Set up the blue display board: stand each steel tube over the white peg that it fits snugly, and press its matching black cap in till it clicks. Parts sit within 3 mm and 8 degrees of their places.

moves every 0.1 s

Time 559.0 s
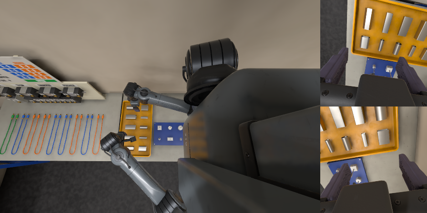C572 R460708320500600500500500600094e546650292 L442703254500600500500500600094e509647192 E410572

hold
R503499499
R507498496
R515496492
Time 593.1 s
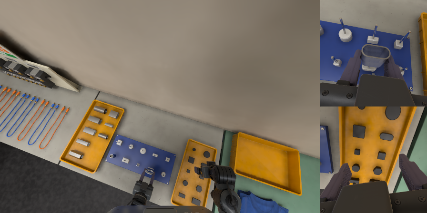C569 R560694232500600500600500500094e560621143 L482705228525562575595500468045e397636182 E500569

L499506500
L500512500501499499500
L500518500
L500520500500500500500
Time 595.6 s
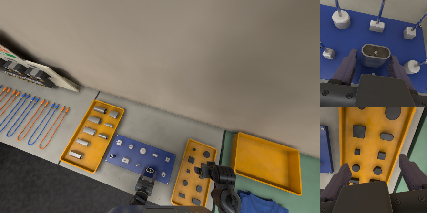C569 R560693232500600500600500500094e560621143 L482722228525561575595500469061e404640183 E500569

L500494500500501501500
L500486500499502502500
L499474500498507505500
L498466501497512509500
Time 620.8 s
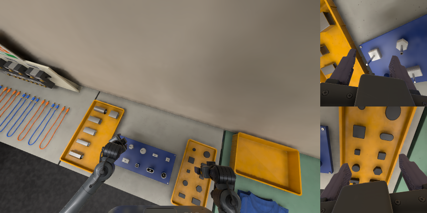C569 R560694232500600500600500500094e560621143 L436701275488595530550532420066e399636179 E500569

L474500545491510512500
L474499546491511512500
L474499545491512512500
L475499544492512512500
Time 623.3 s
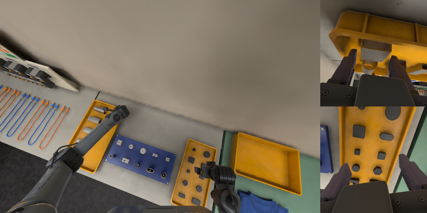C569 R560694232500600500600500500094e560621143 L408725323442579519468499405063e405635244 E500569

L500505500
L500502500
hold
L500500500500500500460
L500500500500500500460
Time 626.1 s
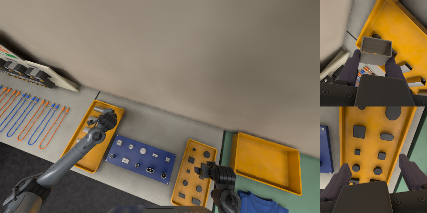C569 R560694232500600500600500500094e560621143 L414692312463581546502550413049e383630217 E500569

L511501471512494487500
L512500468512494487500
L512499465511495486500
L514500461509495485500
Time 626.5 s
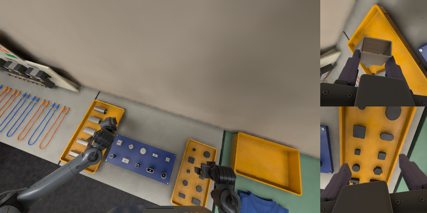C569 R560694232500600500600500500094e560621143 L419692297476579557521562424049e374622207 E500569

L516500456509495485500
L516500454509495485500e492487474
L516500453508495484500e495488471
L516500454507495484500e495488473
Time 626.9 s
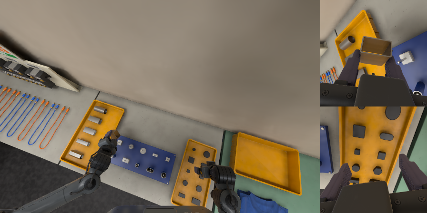C569 R560694232500600500600500500094e559621143 L426692279488576565540563433049e369616196 E500569

L515500457507495484500
L514499459506495483500
L514499462505495483500
L513500465504495483500
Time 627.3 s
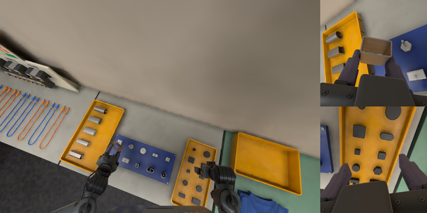C569 R560694232500600500600500500094e560621143 L433691258504570571563554444049e367610186 E500569

L512500469503494483500
L510500472502494482500
L509500476501494482500
L507502479500493483500
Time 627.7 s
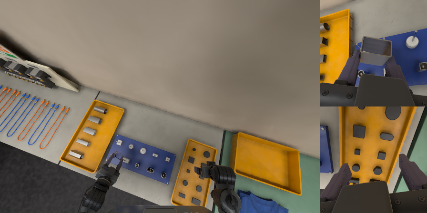C569 R560694232500600500600500500094e560621143 L437691247515566574580536452049e366606182 E500569

L507510482500493483500
L506518486499493483500
L504525490498492484500
L503528493498492484500
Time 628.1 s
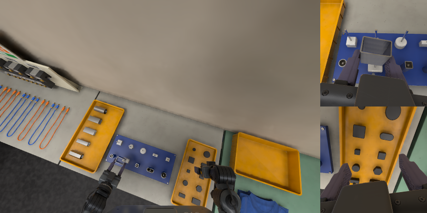C569 R560694232500600500600500500094e560621143 L439699241521562575591516461049e368608179 E500569

L502523495498493487500
L500514498497495491500
L500506500498497495500
hold
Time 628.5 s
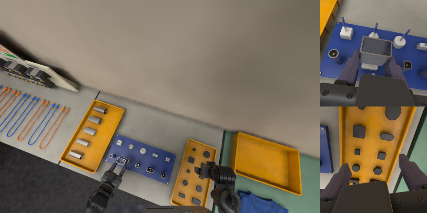C569 R560694232500600500600500500094e560621143 L440706240525561575595500469049e371611178 E500569

hold
L500506499
L500513499500500499500
L500517500
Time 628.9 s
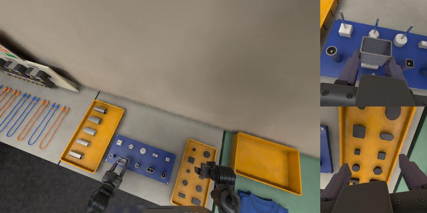C569 R560694232500600500600500500094e560621143 L440710240525561575595500469049e372612177 E500569

L500519500
L500516500
L500511500
L500508500
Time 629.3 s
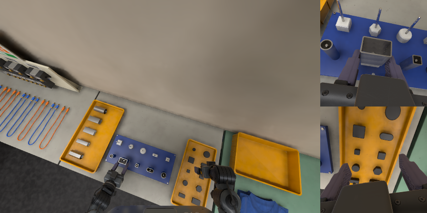C569 R560694232500600500600500500094e560621143 L440716240525561575595500469049e375616177 E500569

L500507500
L500507500
L499508500e502505504
L500509500
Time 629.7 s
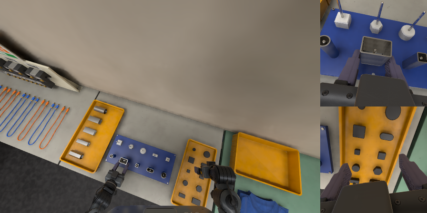C569 R560694232500600500600500500094e560621143 L440719240525561575595500469049e377618178 E500569

L500508500
L501506499
L500504499
L500502500
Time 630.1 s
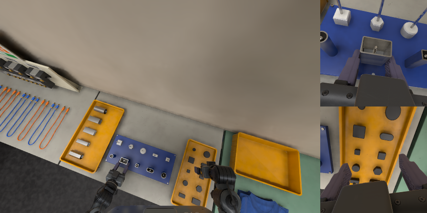C569 R560694232500600500600500500094e560621143 L440722240525561575595500469049e379620178 E500569

hold
hold
L500500500500501500516
hold
L500500500500500500500
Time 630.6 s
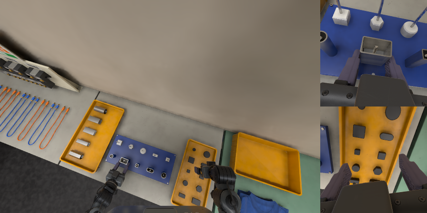C569 R560694232500600500600500500094e560621143 L440722240526561575595500468049e378620178 E500569

hold
hold
hold
hold
hold
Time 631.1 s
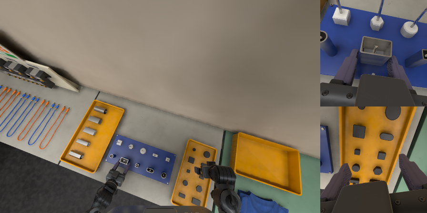C569 R560694232500600500600500500094e560621143 L440722240525561575595500468065e378620178 E500569

hold
hold
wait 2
L500494500
L500486500500502502500
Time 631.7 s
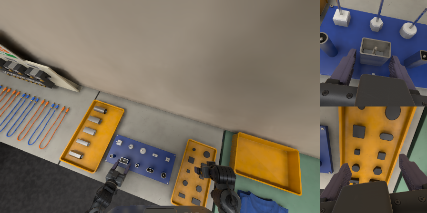C569 R560694232500600500600500500094e560621143 L440720240525561575595500468065e378619178 E500569

L499475499498507506500
L499469499496512509500
L495474501496514511500
L493483503497514512500
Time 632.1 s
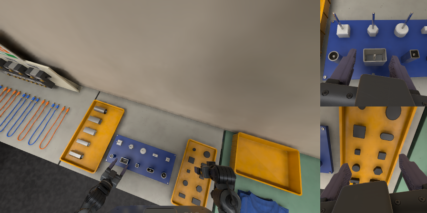C569 R560694232500600500600500500094e560621143 L438709240528569566586512451065e368609183 E500569

L489492505497514513500
L485499506496513513500
L480501508496512513500
L477502509496512514500
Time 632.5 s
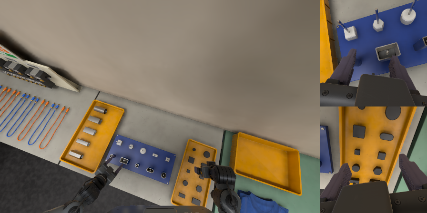C569 R560694232500600500600500500094e560621143 L431708243525578557571525434065e361602191 E500569

L473502511496512514500
L469501513496512514500
L465501515496512515500
L462501516495511515500
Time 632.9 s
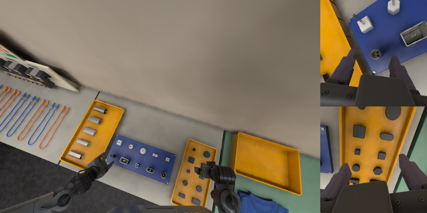C569 R560694232500600500600500500094e560621143 L417709249516586548551534421065e357593198 E500569

L459501518495510515500
L455501520495510515500
L454501520495510515500
L454500520495510515500
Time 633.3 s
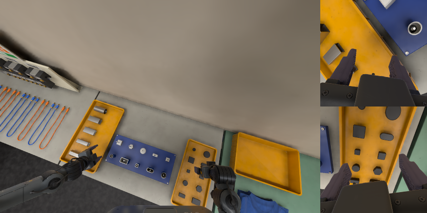C569 R560694232500600500600500500094e560621143 L397709257502592539529537412065e354585205 E500569

L456500519495510515500
L460500517495510516500
L463500515494509516500
L467500513494508516500
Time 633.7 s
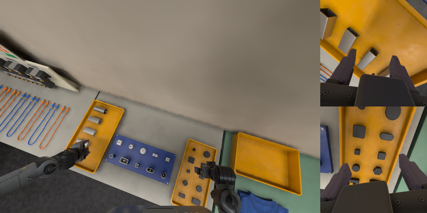C569 R560694232500600500600500500094e560621143 L379709265485593533507534406065e353583208 E500569

L470500513494508516500
L474500510493509516500
L478499508493508516500
L481499507493508516500
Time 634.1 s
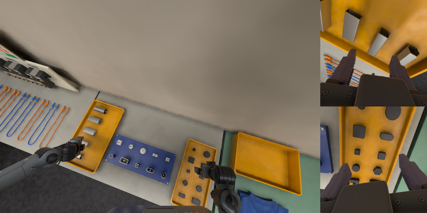C569 R560694232500600500600500500094e560621143 L368709269466590526487523404065e354588209 E500569

L484500506493508516500
L487501504493507516500
L492507502492507516500
L495512501492507515500
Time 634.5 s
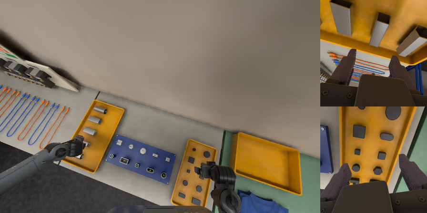C569 R560694232500600500600500500094e560621143 L363711271448583521472507404065e357596211 E500569

L498512500495505511500
L499509499497503507500
L499505499
hold
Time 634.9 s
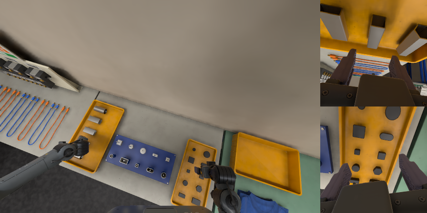C569 R560694232500600500600500500094e560621143 L362714270442579520468500405065e360603212 E500569

L500500500500500500500
L500500500
L500501501500500500477
L498509502
L497517503
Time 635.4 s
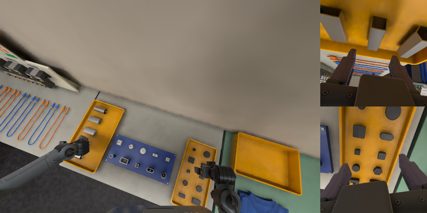C569 R560694232500600500600500500094e560621143 L361717271442579520468500405065e361604213 E500569

L498522502
L500523501
L501518500
L500512500500501500500
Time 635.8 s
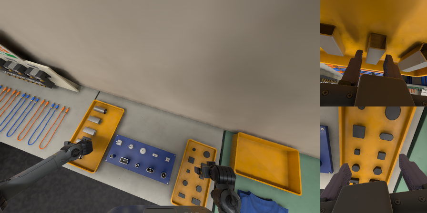C569 R560694232500600500600500500094e560621143 L361726271442579520468500405042e364610215 E500569

hold
L500501500
hold
L500501500500500500460
L500500500500500500460
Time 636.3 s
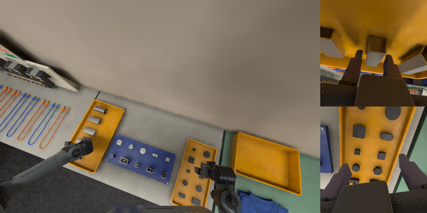C569 R560694232500600500600500500094e560621143 L361727272442579520467500406042e365611215 E500569

L500500500500500500460
hold
L500500500500500500472
hold
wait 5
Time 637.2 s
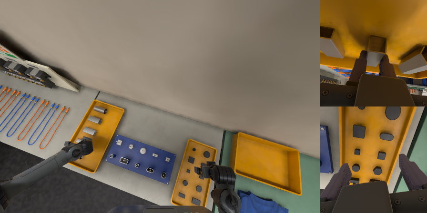C569 R560694232500600500600500500094e560621143 L361727272442579520467500406027e365611215 E500569

L500494500
L500486500501499499500
L500473501503499496500
L502463500505498492500
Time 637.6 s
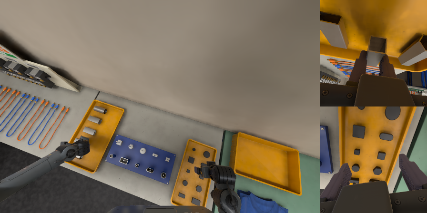C569 R560694232500600500600500500094e560621143 L362718272445581522468504405027e362605213 E500569

L506458500507497488500
L513458499508496485500
L525460496508495483500
L536464494507495483500
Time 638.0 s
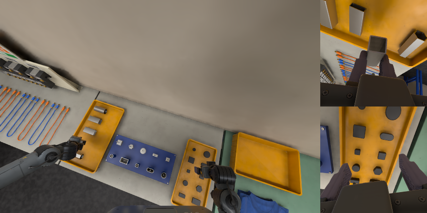C569 R560694232500600500600500500094e560621143 L370700270463588529478522405027e354585211 E500569

L546476491507495483500
L553487490507495483500
L556495489506495483500
L556499489506494483500
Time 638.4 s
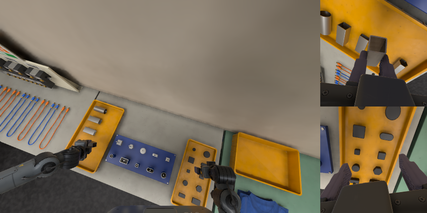C569 R560694232500600500600500500094e560621143 L393695266484592536493535407027e352578210 E500569

L555500489506494483500
L556499488505494483500
L556499488505493483500
L555499489505493483500
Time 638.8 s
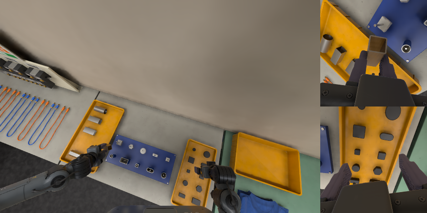C569 R560694232500600500600500500094e560621143 L418695261503590543513542410027e354585207 E500569

L555500489504493483500
L555499489503492483500
L555499489503492484500e515536485
L554499488503491484500e519538483
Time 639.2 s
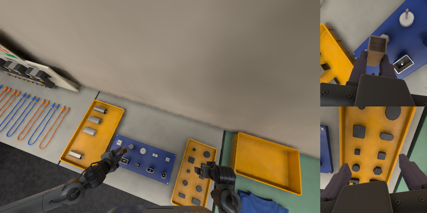C569 R560694232500600500600500500094e560621143 L442694256520585548534540415027e359600201 E500569

L554498489503490484500
L554498488502490484500
L554499489502490485500
L553499489501489486500
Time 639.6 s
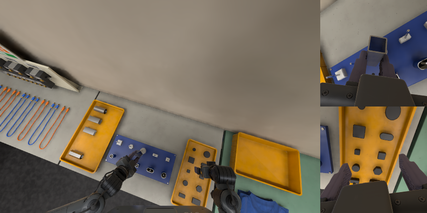C569 R560693232500600500600500500094e560621143 L466694251531577555556532424027e372618190 E500569

L553498489501488486500
L553498488501487486500
L553499488501487487500
L552499489501487487500e552523478
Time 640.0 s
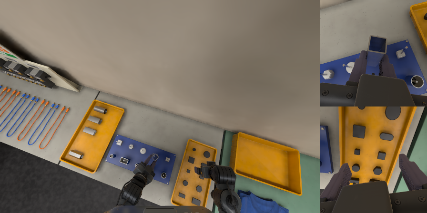C569 R560693232500600500600500500094e560621143 L490693246535570563575519437027e393632178 E500569

L549498490501485488500e553518480
L544498491501485489500
L535501492500485490500
L524504495500484491500
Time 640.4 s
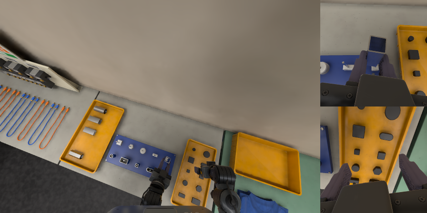C569 R560694232500600500600500500094e560621143 L508694242530564571590506457027e415638170 E500569

L513505497501487493500
L505504499501490495500
hold
hold
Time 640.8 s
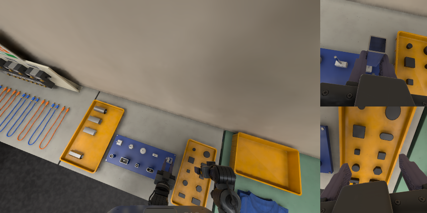C569 R560694232500600500600500500094e560621143 L510695242525562575595500469027e424638166 E500569

L499500500500500500500
hold
L500502500
L500511499
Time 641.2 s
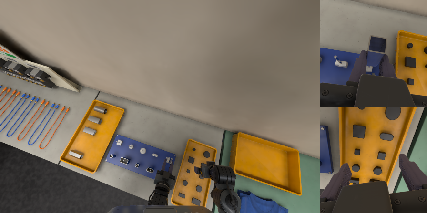C569 R560694232500600500600500500094e560621143 L510696242524562575595500469027e424638166 E500569

L500520499500500499500
L500528499
L500531499
L500526500500500500500
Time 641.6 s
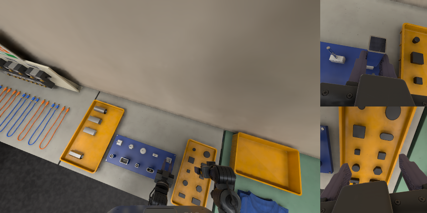C569 R560694232500600500600500500094e560621143 L510707241525561575595500469027e426640168 E500569

L500518500
L500511500
L500508499
L500508499
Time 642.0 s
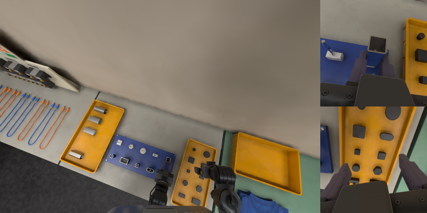C569 R560694232500600500600500500094e560621143 L510714241525561575595500469027e428641170 E500569

L500508500
L501509501
L500508500
L500506500
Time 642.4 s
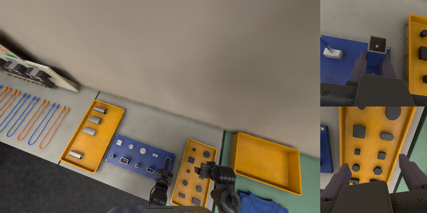C569 R560694232500600500600500500094e560621143 L510718241525561575595500469027e429641170 E500569

L500504500
L500502500
hold
hold
L500501500500500500516
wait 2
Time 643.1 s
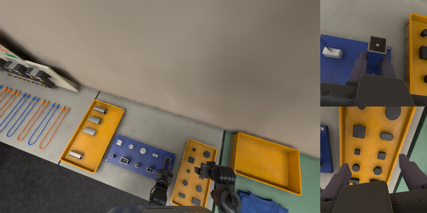C569 R560694232500600500600500500094e560621143 L510718241525561575595500469027e429641171 E500569

hold
hold
hold
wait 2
L500493500
